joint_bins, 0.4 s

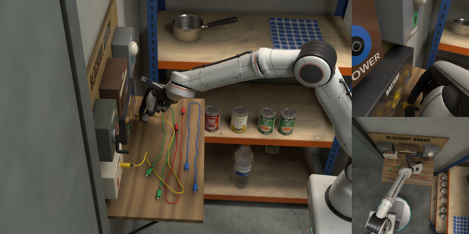R joints 15 30 91 -52 33 103, 784 -241 71, 48 16 -86, 15 -98 -10, 0, tips 24 51 155, 26 79 157, 9 63 94, -14 59 83, -31 57 76. Torso joints 481. Base. Camera 492 1005 1160, 10 -75 -65, -99 -14 1

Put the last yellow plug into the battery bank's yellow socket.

127 133 120 131 131 122 0 128 128 128 128 128 128 128 128 128 128 128 128 128 128 128 128 128 128 128
